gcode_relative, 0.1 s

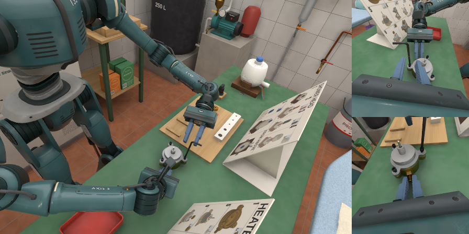R 495 -10 18, -11 79 -60, 99 13 0, 11. L 526 94 101, 9 -91 -41, -99 -3 -16, 27. Base. Camera 640 -383 652, -26 68 -68, 88 46 12

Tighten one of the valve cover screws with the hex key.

T1 G91 G1 X0.0 Y0.0 Z0.0 A0.0 B0.0 C0.0 S0.0
T2 G91 G1 X-0.1 Y3.9 Z7.6 A5.4 B-4.1 C-3.9 S27.5
